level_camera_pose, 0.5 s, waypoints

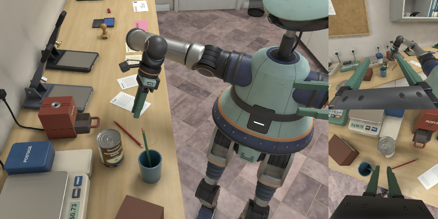R -93 636 647, -31 91 -26, -28 18 94, 21. L 315 417 472, -97 7 23, 22 -5 97, 80. Camera 847, 0 69 72, 100 0 0
R477659412469591474472518594021 L579604368403507523522495597080

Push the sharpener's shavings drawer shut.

R446674437466594492487504599000
